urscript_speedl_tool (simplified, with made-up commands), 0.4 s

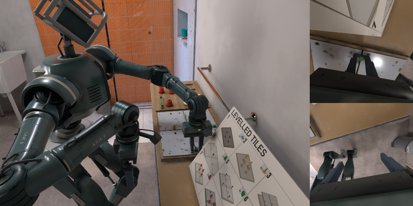R -98 506 520, -1 100 0, 1 0 -100, 110. L 143 597 722, 0 100 -1, -100 0 -5, 24. Base. Camera 635, -2 46 89, 100 5 0

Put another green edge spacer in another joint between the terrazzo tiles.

right: speedl(in_tool([0.000, 0.000, 0.000, 0.00, 0.00, 0.00]), a=5)
right: rq_move(0)
left: speedl(in_tool([-0.003, 0.001, -0.058, 0.00, 0.00, 0.00]), a=5)
left: rq_move(186)
set_base([0.000, 0.000, 0.000])
